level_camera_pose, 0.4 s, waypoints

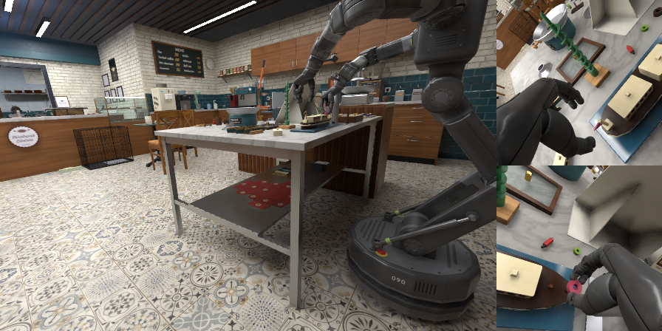R 452 46 1274, -1 100 -1, -57 0 82, 17, tips 15 27 125, 24 58 126, 6 61 125, -10 43 56, -22 42 51. L 268 -16 1053, 0 100 1, 50 0 -86, 56, tips 15 -11 124, 24 -82 125, 7 -82 125, -10 -40 66, -21 -39 59. Base. Camera 934, -1 27 96, 100 4 0
R613512568499600499443500582017t500500500i500500500m500500500r500500500l500500500 L567496513500600501550500414056t500500500i500500500m500500500r500500500l500500500 B500500500

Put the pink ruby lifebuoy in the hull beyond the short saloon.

R614514568497600497443501582002t502512497i498493497m500495498l501499501 Lt500499500i500501500l500500501 B500499500
